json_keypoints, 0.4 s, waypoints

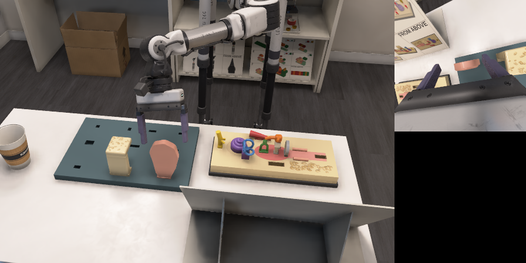R 946 -162 165, 49 15 -86, 0 -99 -17, 98. Base. Camera 1654 15 813, -75 -10 -65, -13 99 0
{"arm": {"points": [887.5, -179.6, 267.6, 946.3, -104.2, 174.3, 946.5, -220.2, 154.8]}, "base": [0.0, 0.0, 0.000]}

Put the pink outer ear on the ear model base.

{"arm": {"points": [889.7, -181.3, 193.1, 947.0, -106.4, 98.4, 947.4, -222.6, 79.8]}}
